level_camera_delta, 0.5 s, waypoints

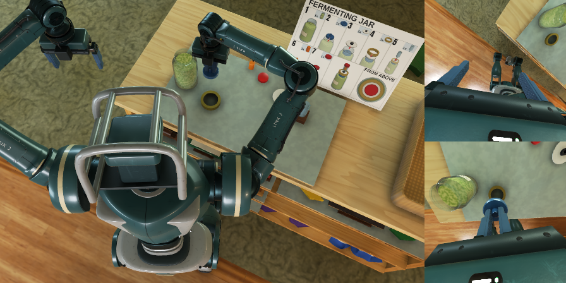R 0 1073 718, 0 100 0, 96 0 -28, 15. L -364 874 598, 0 100 0, 100 0 -2, 110. Base. Camera 1292, 0 92 39, 100 0 0

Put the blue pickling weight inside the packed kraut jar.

R402484575500502500493 L500500500500500500500 B500500500
